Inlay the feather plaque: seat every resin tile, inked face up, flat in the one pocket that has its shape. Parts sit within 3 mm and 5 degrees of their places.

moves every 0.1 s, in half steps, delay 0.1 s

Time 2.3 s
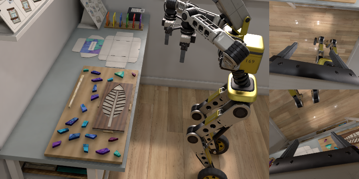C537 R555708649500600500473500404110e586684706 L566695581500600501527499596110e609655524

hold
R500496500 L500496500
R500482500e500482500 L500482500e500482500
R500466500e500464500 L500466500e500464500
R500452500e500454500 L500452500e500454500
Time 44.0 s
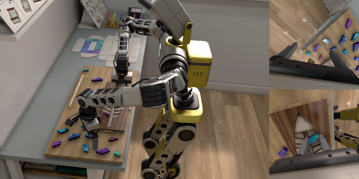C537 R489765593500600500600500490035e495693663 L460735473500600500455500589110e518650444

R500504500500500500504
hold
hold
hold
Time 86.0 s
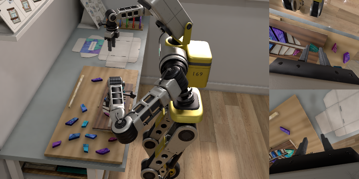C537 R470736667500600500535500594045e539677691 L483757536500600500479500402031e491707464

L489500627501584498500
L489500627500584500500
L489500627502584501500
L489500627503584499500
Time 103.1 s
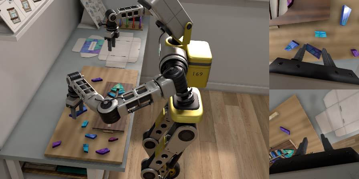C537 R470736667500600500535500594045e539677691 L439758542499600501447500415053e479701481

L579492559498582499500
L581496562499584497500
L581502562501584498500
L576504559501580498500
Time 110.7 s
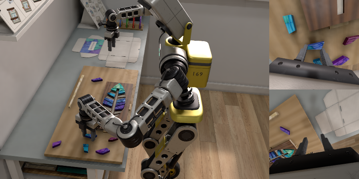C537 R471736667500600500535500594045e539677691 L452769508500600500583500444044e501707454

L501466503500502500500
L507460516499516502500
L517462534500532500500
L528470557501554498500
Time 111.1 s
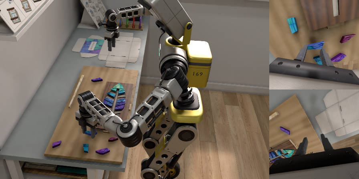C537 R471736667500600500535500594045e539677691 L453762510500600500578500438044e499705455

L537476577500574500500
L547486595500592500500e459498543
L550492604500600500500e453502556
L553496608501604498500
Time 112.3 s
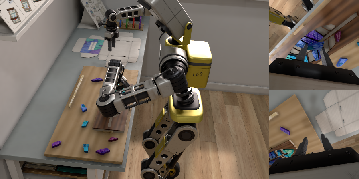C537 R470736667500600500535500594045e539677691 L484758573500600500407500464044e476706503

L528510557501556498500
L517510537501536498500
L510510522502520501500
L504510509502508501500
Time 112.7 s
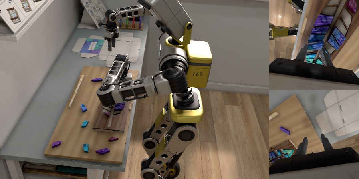C537 R470736667500600500535500594045e539677691 L489760584500600499400500501044e476706513

L501508503
L500504500
L500502500
L500502500
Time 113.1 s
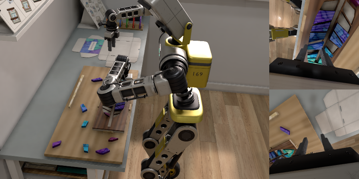C537 R470736667500600500535500594045e539677691 L489761584500600500400500503044e477706513

hold
hold
hold
L501502498
L501506498
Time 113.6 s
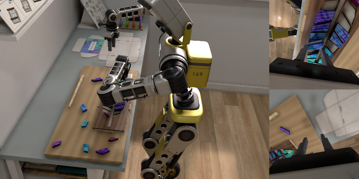C537 R471736667500600500535500594045e539677691 L489762584500600500400500502044e477706513

L501510498
L500512500
L500512500498500499500
L502512501
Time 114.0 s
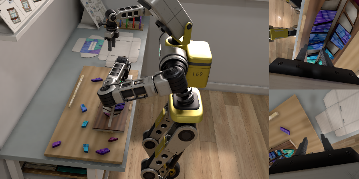C537 R471736667500600500535500594045e539677691 L489764584500600500400500502044e477707513

L502508501
L500506500
L500502500500500500504
hold
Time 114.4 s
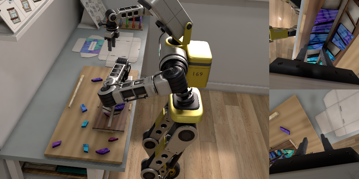C537 R471736667500600500535500594045e539677691 L490765584500600499400500502044e477708513

L500502500
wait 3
L500490500
L498476496
L492470483502492501500
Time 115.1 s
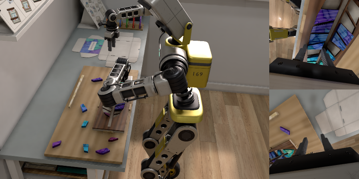C537 R470736667500600500535500594045e539677691 L490764584500600499400500502048e477707513

L486472465500484500500
L474476439500472500500
L465482417500460500500
L456488400500452500500
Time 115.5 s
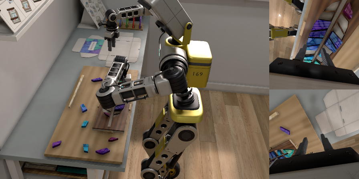C537 R471736668500600500535500594045e539677691 L486758575500600500401500487048e476705500

L453494390500448500500
L452498385500446500500
L452500385500448500500
L451500387500448500500
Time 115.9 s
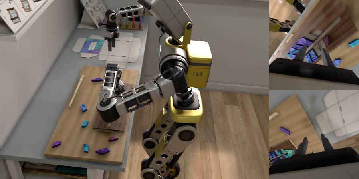C537 R470736667500600500535500594045e539677691 L476757551500600500413500450048e482703476

L451500387498446499500
L452500385498446499500
L452500385500446500500
L452502385499446502500
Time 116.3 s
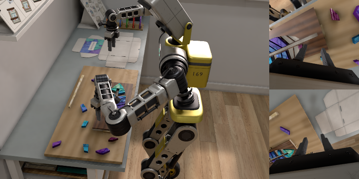C537 R470736667500600500535500594045e539677691 L465757526500600500439501420048e494699457

L451504387499448502500
L453506393500450500500
L459508404500454500500
L465514419498462499500
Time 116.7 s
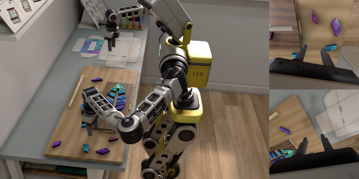C537 R471736667500600500535500594045e539677691 L455758503500600501474501404048e504696447

L474518439498472499500
L482518461499482502500
L490518478499490502500
L496516491
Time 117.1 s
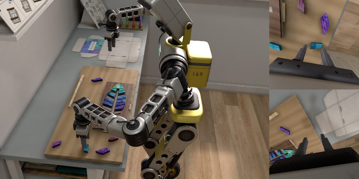C537 R470736667500600500535500594045e539677691 L450762491500600500492500400048e506696446

L498514499
L499508502
L500506500
hold
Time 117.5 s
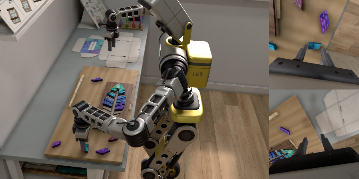C537 R470736667500600500535500594045e539677691 L450764491500600500493500400048e506697446

hold
hold
L499506502500498500500
L497514501
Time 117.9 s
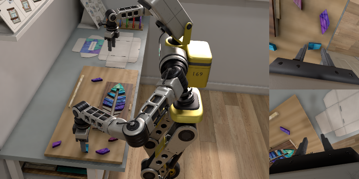C537 R471736667500600500535500594045e539677691 L450765491500600500494500400048e506697446

L498516499
L498514499
L500510500
L500506500
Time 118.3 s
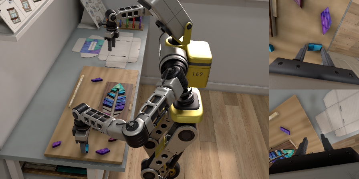C537 R470736667500600500535500594045e539677691 L449768490500600500494500400048e505698447

hold
hold
L502500501500500500493
hold
hold
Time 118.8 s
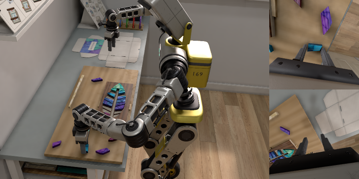C537 R470736667500600500535500594045e539677691 L450768491500600500494500400042e505698447

L498500499500500500497
hold
L500500500
hold
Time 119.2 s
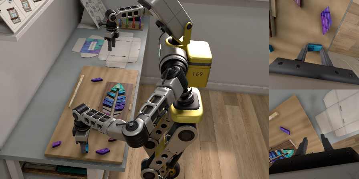C537 R471736667500600500535500594045e539677691 L449768491500600500494500400042e505698447

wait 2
L500484500
L501468503
L507462516500506500500
L514464537500516500500e492486502
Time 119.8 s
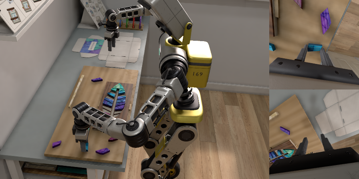C537 R471736667500600500535500594045e539677691 L450764491500600500493500400042e505697446

L525470565500526500500e481492512
L535478588500536500500e472504522
L543486605500544500500e462514535
L546490616500548500500e451516548
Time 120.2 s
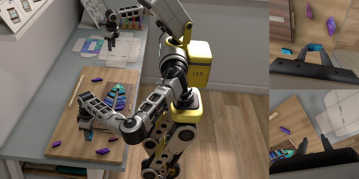C537 R471736667500600500535500594045e539677691 L456758506500600500472500404042e500697451

L550496621500550500500e446520560
L550500621500550500500e444520571
L550500621501550498500e443518580
L548500620501550498500
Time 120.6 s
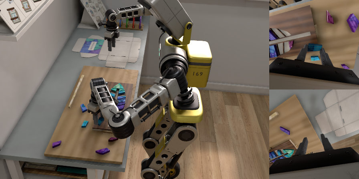C537 R470736667500600500535500594045e539677691 L466757532499600500439499421042e488701465

L548500620500548500500
L548500620500548500500
L550502621501550498500
L548502620501550498500
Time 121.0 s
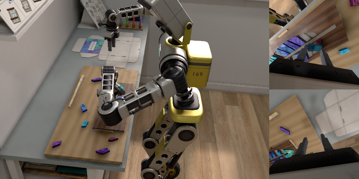C537 R470736667500600500535500594045e539677691 L476757558500600500415500448042e478704489

L545502613500546500500
L541504604502542501500
L535508583503534499500
L526510564503526499500
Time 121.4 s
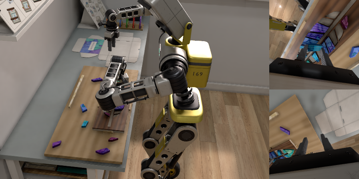C537 R470736668500600500535500594045e539677691 L486758581500600500402500479042e476705511

L517510541500518500500
L510508525500510500500
L504508509
L501508503
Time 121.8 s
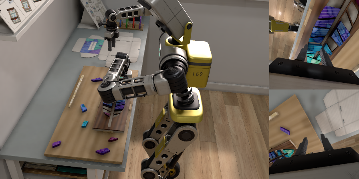C537 R471736667500600500535500594045e539677691 L489760589500600500400500490042e477706518

L500506500502500501500
hold
hold
hold
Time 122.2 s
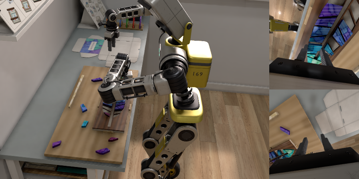C537 R470736667500600500535500594045e539677691 L489761589500600500400500490042e477706517

hold
L500504500
L501508498498500499500
L501510498
L500512500
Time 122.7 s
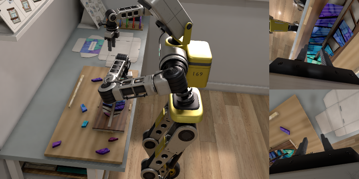C537 R470736667500600500535500594045e539677691 L489762589500600500400500490042e477707517

L500512500501500498500
L500512500
L500510500
L500506500
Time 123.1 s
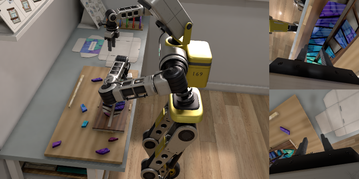C537 R471736667500600500535500594045e539677691 L489765589501600500400501490042e478708517

L500504500500500500505
hold
hold
hold
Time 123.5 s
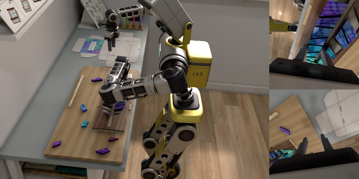C537 R471736667500600500535500594045e539677691 L489765589501600500400501490047e478708517

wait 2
L500488500
L499476497
L497470482500506500500
L496472465500516500500
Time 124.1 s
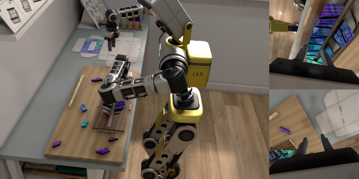C537 R471736668500600500535500594045e539677691 L489761587501600500400501492047e477706516

L493476439500526500500
L491482416500536500480
L489490397500544500500
L487494386498548499500
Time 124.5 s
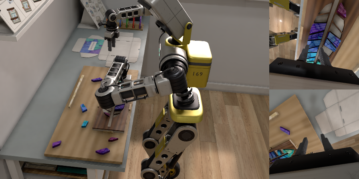C537 R470736667500600500535500594045e539677691 L487757571500600500401500517027e475702499

L488498384498550499500
L488498384500550500500
L488500384500550500500
L489500382498550499500
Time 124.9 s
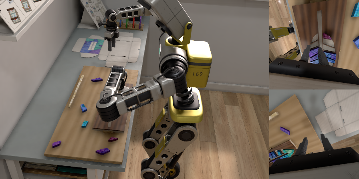C537 R470736667500600500535500594045e539677691 L485757546500600501414500552027e481696473

L488502384498550499500
L487504386498550499500
L488506391500548500500
L490508399500544500500
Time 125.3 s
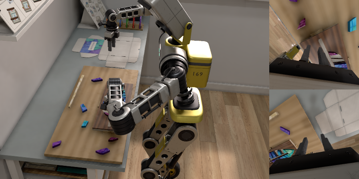C537 R470736667500600500535500594045e539677691 L482758521500600501438500579027e497691451

L493514418498536499500
L494518437498528499500
L495520459500518500500
L496518476499510502500
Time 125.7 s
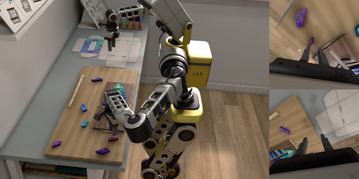C537 R471736667500600500535500594045e539677691 L481761507500600501456500590027e509689442

L499516490
L499514497
L499510502500500500500
hold
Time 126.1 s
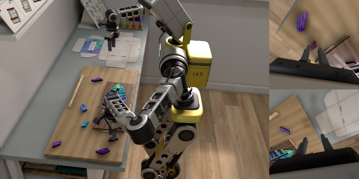C537 R471736667500600500535500594045e539677691 L481764506500600500458500591027e509689442

L500502500
hold
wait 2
L500508500
L500514500501502498500
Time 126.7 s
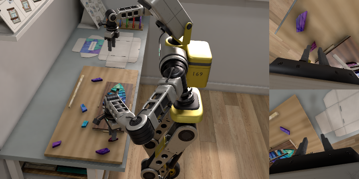C537 R471736667500600500535500594045e539677691 L481765506500600500458500591027e509690442

L500516500
L500514500
L502510501
L500506500
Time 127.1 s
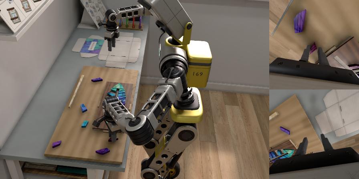C537 R470736667500600500535500594045e539677691 L481768506501600501459500591027e509691443

L500504500
hold
hold
L500500500498500499491
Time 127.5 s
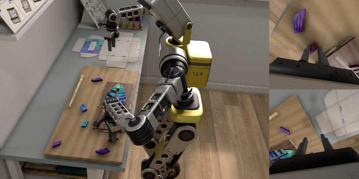C537 R470736667500600500535500594045e539677691 L481768506500600500459500591027e509691443

hold
L500500500500500500497
hold
hold
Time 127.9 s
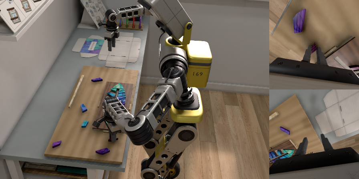C537 R471736667500600500535500594045e539677691 L481768506501600500459500591019e509691443

hold
L500484500
L499466502
L500460514499494502500
L502464532500488500500e474488515
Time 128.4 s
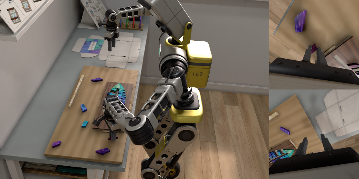C537 R471736667500600500535500594045e539677691 L481764506501600500458500591019e508690443

L503470556500480500500
L503476578500474500500
L506486593500470500500
L506494600500466500500
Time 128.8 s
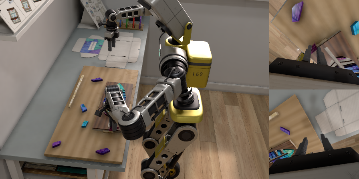C537 R471736667500600500535500594045e539677691 L481758520500600500444500583019e496691452

L504500599500466500500
L504504592503470499500
L505508576503474499500
L504510557502480501500
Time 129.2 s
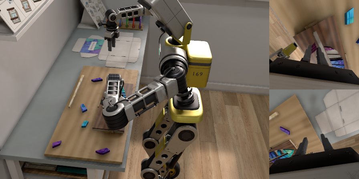C537 R470736668500600500535500594045e539677691 L482758540501600500427500568019e484696469

L501512536500488500500
L502512520500494500500
L500510507
L499506502
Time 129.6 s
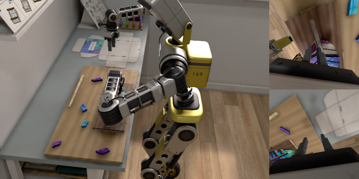C537 R470736667500600500535500594045e539677691 L483760547501600500421501562019e481699475

L500504500
L500504500
hold
hold
